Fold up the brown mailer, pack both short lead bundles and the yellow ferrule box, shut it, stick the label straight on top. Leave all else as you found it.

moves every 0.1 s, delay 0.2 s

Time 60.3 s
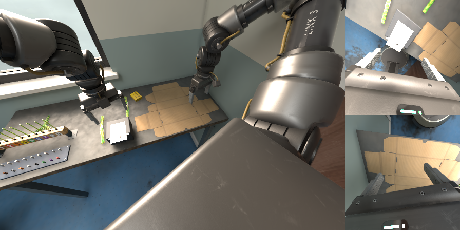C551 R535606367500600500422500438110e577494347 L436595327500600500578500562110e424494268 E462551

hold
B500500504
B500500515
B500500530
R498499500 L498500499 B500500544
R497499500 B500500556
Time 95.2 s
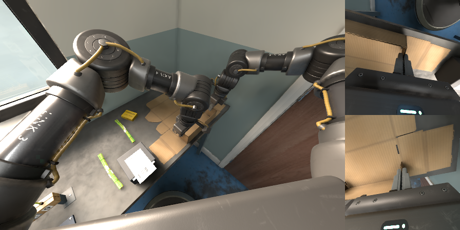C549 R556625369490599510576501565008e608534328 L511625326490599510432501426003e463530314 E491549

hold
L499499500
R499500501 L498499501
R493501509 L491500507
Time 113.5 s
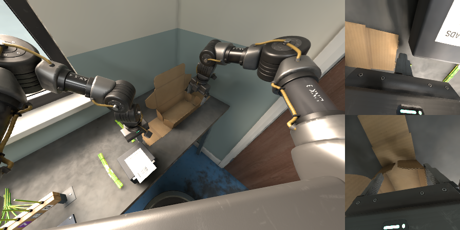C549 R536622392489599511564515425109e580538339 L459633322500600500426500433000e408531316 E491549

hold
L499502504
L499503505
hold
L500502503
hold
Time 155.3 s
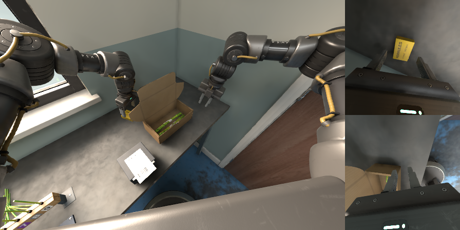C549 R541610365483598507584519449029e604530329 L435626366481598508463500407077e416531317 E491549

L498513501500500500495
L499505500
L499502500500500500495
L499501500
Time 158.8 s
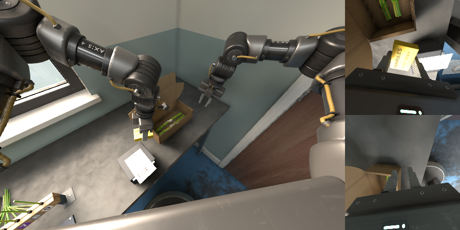C549 R541610365483598507584519449029e604531329 L472611324480598492537500407054e437513313 E491549

L536502541500478500500
L527503529501484500500
L514510515501492500500
L504520506
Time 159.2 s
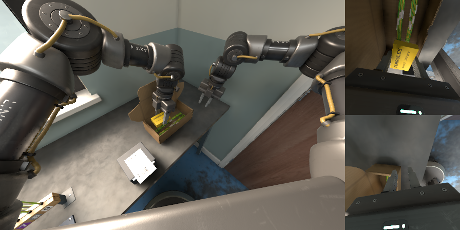C549 R541610365483598507584519449029e604530328 L488611342484598485566499425054e456521314 E491549

L499532501
L499540500
L500536499
L501527499
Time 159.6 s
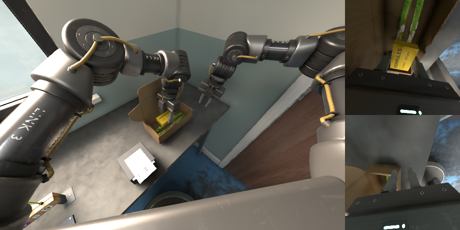C549 R541610365483598507584518449029e604530329 L490621345485598485569500428054e459530316 E491549

L500516500
L500511500500500500512
hold
L500502500
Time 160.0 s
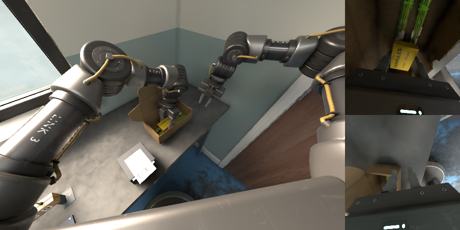C549 R541610365483598507584519449029e604530329 L490631345485598485569500428054e459537317 E491549

hold
L500498500
L502488501
L504475503
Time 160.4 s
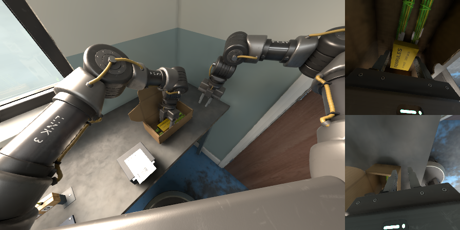C549 R541610365483598507584519449029e604530329 L490632345485598485569500428066e459537317 E491549

L506463505
L506457505
L505463499
L502473490501500499496e489475496
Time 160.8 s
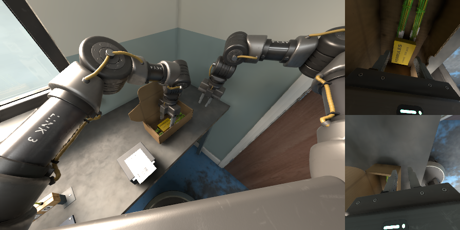C549 R541610365483598507584518449029e604530329 L492621346485598485569500428066e462529314 E491549

L494476484506500493500
L486470484513500486500
L481463484519500480496
L480458481521500477500
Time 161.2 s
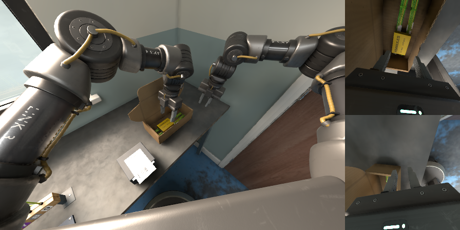C549 R541610365483598507584519449029e604530329 L491609343490599491569500428062e445518314 E491549

L480454479523500475496
L479452478523500474500
L477455481524500473496
L475463487524500473500e413514463
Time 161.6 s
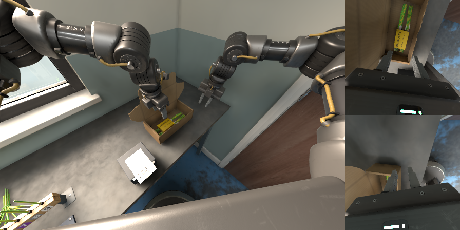C549 R541610365483598507584519449029e604530329 L484593335521596521569501428054e407511308 E491549

L475474494524500473496e420532464
L476483501523500475500e424552465
L477491507521500476496
L476498511522500476500e435591454
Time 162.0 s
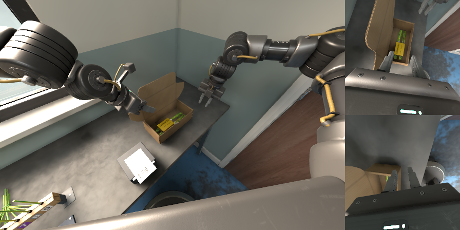C549 R542610365483598507584519449029e605530329 L474579331552570549569500428046e375522294 E491549

R492499498499506500495 L474500513522500476496e444592443
R477496493495517499500e477489508 L472501512522499477500e459583441
R467495489493524498495e467485510 L472500512521499478500
R476496492495518498500 L476501510518499482500
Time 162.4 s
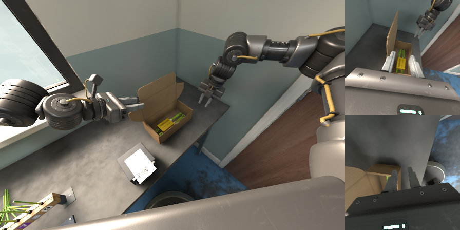C549 R540610364483598507581518444024e601530330 L465578334569533564569498427038e353556274 E491549

R490498497498508499495 L481500509514499486500
L492500505509500492500
R503500500500500501495
R501500500
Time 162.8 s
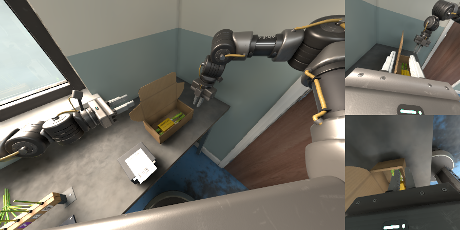C549 R532608362487599505568512428014e595526332 L456577338572503569569498428038e350571262 E491549

R499500500500500500497
hold
hold
hold
